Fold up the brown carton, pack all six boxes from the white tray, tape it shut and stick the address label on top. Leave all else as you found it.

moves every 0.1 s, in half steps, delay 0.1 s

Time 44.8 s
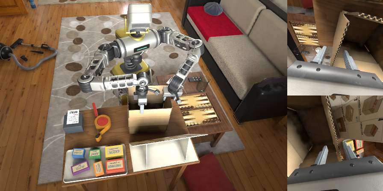C549 R500730430502599485510485402039e425685436 L546743457497597525400499491055e582677506

R419478532518498468500 L487492504492500499500
R405502536521496460483 L478486511482498498532
R406524542520496456500 L476482515478498497500
R415542546516496458500 L476480515478498497518
R440562543511498459500 L478484513478500497500
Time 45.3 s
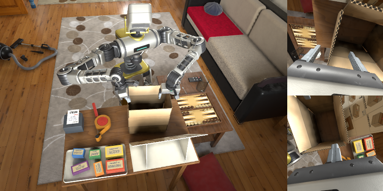C549 R478729440536593502510498400000e387693460 L541740460498599512400499491106e585672510

R463570536507500463500 L480486512480500497500
R481552524503500474500 L487490506488498498500
R491526511502500488500 L492494503494498499500
R498510502501500496500 L498498500498500500500
hold
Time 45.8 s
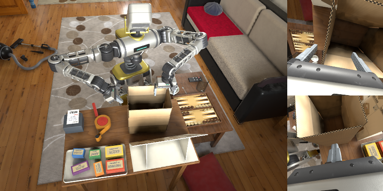C549 R471742447557582506510500401000e376692477 L537737462500600500401500490110e587669513

hold
hold
R524500503 L486502498e489494493
R548500504 L472502496
R554502505 L474500497
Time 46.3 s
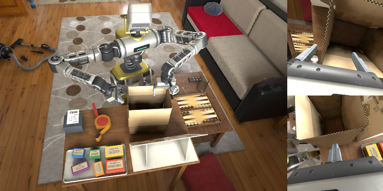C549 R477742447557582506510500401000e378693472 L534737461500600500401500490110e585668511

R550502504 L482500498
R548506506 L480500499
R548514504 L472502498
R544524504 L458506497
R540532505 L448514493
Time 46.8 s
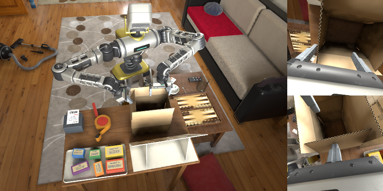C549 R490745449557582506510500401000e387696460 L527738461501600500401501490110e580668508

R530538504 L444524493500502502500
R522540503 L446534493
R514540502 L452544496e465516473
R508536501 L460550495
R502526500 L470552498
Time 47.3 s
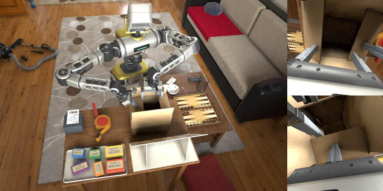C549 R495753449557582506510500401000e392699454 L515748460501600500401501490110e571672501

L478550499
L488542498
R492500497 L494532499
R469472492 L498520500
R444440483 L498512500
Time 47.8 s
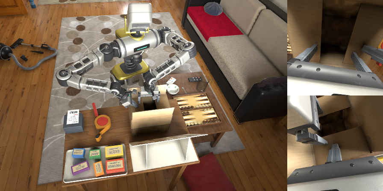C549 R492752449557582506510500401000e390698456 L513756459500600500400500490109e569677498

R429432473
R425440460
R426450448
R433458439500500498500
R460470422501500494500
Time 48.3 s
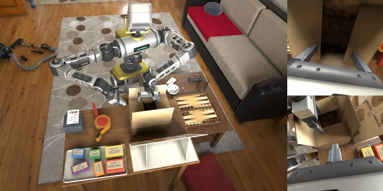C549 R473736437558582506510500400000e379693470 L513756459500600500400500490109e569677498

R490480408502500488500
R512490405502500486500
R521498414502500486500
R517500444
R510500471501502496500
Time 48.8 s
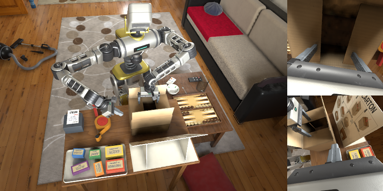C549 R475733415566575508511501401000e386695461 L513756459500600500400500490109e569677498

R503500490498502498500
hold
hold
hold
R538508499500496500500
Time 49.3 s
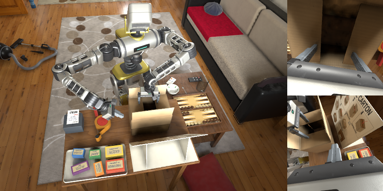C549 R475733414567574506510500400000e386695460 L513756459500600500400500490109e569677498

R575514498500490500500
R593516500500488500500
R588514505500490500500
R576512524500492500500
R557510542
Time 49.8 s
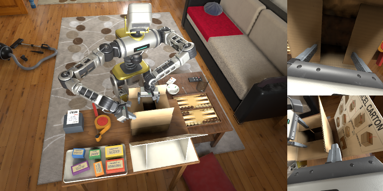C549 R496737416566574513519500402000e399699448 L513756459500600500400500490110e569678498

R527510554
R501508559
R489514553
R490520545
R493528539
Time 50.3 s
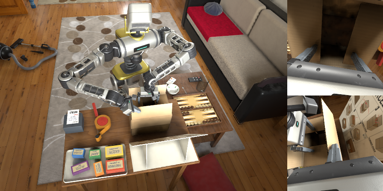C549 R499740430566574512519499402000e396699451 L513756460500600500400500490110e569678498

R493534535
R494540528
R495546522
R496548514
R497548506e502502498
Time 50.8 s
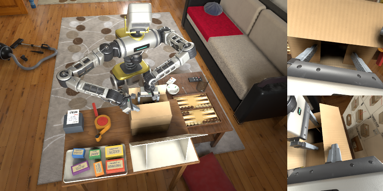C549 R497749437566574513519500402000e393700453 L513756459500600500400500490110e569678498

R500536500
R501524496
R501516496
hold
hold
L502462500500502500500
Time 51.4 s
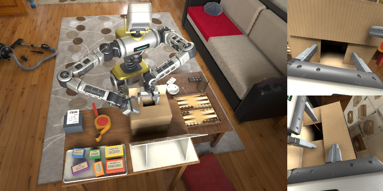C549 R497753438566574513519500402000e393700453 L513756459500600499400500490110e569677498

L500418502496506501489
L496396501486518502500
L492398503477528503491e522442533
L485404506471534506500e525446538
L476416515469538508495e527458538
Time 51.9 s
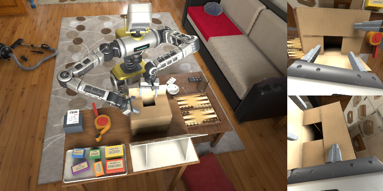C549 R497753438566574513519500402000e393700453 L511731460495599484401497510089e574664505

L462450531467542508500e522472531
L450484544467542506496
L445510547469540506500
L452528542473534507500
L471554524483520504500
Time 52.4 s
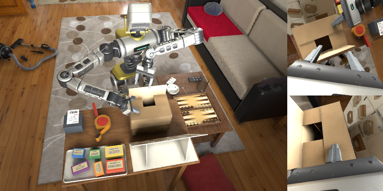C549 R497753438566574513519500402000e393701453 L499726470481590462410499543080e578661510

L490570503
L503554480
L509524463500500502500e503516494
L512508453496500503500
L511504447491500507500
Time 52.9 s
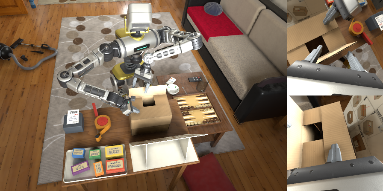C549 R497753438566574513519500402000e393701453 L498738466476587457413500549080e577667506

L511510445487500508500
L513518443483498508500
L513528445481498510500
L510536451483498510500
L509542461483498508500
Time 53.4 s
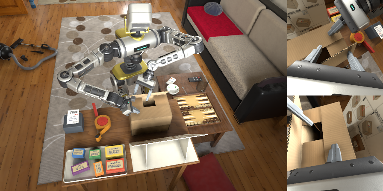C549 R497753437567574512519499402000e393701453 L500742454469579447413499550081e582677506

L508544471483496506500
L507544481485496506500e510556497
L504540488487498504500
L503536492492498501500
L503532494496498499500
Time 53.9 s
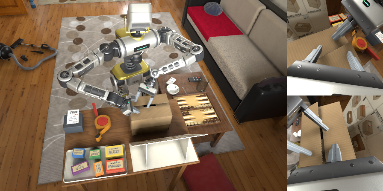C549 R497753437566574512519499402000e393700453 L501753449464568436413499549080e585691506

L502522496
hold
hold
R468496484497508508514
R435488469492520517509
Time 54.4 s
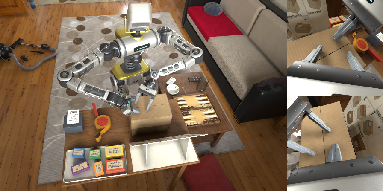C549 R495753437565575510517499401003e392700454 L501753448463566435413500549080e586693506

R415512457485532524500
R407548452480540530500
R408564450476544529507 L502520502
R409562452474546527514
R413556458471548522500
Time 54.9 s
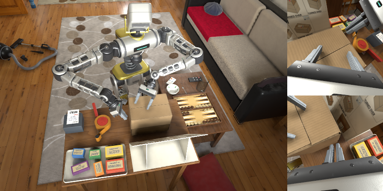C549 R471763425542587475483480403022e383696464 L501753448464566435413500549080e586693506

R416550463467548518510
R423544472464546512500
R430536481463546505512
R440528498460544495500
R447522517460542485512
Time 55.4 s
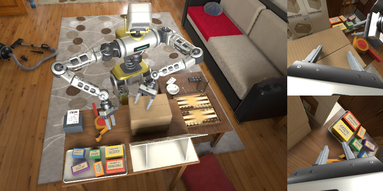C549 R451774420516575435448450430044e381697467 L501753448464566435413500549080e586693506

R456514541461536473500
R462510564466530463504
R463510586474526454500
R461510602482520449500
R455514611492514451500
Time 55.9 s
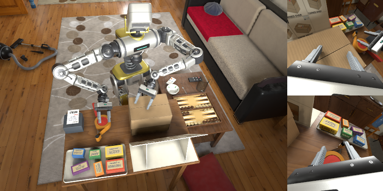C549 R440778436515551415419457460060e381701468 L501753448464566435413500549080e586693506

R447522612500510456500
R440530607507504461500
R434536602512502467500
R427544597517500474500
R426544585519498480500e493522519
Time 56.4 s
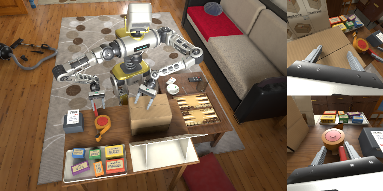C549 R424785466527547416407491465060e381708470 L501753448464566435413500549080e586693506

R451528550513498490500
R484512518
hold
hold
R501500496
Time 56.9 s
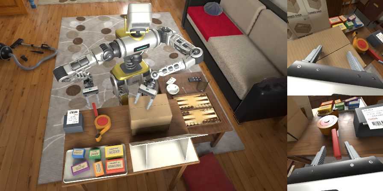C549 R416790476531551420407500463060e380710472 L501753448464566435413500549080e586693506

hold
R504514484
R513540463
R519552450
R516542454
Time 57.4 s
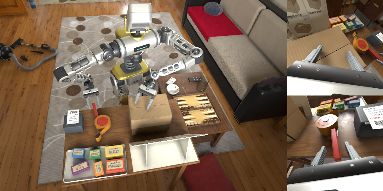C549 R418795471531551420407500464060e381713471 L501753448464566435413500549080e586693506

R512526467500500500460
R506510485500500500460
R501502496502502500460
R500500500502500500473
hold
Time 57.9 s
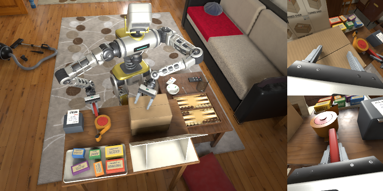C549 R420799465531551420407500464022e382714471 L501753448464566435413500549080e586693506

hold
R500480498500500500500
R502444496
R517420474493502493500
R542422443484506486500
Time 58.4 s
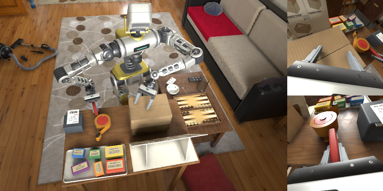C549 R420792464531553421407500464022e380704471 L501753448464566435413500549080e586693506

R561430419479508479500
R570436412477508477500
R572438412479504475500
R574436413483502474500
R575434417485500472500
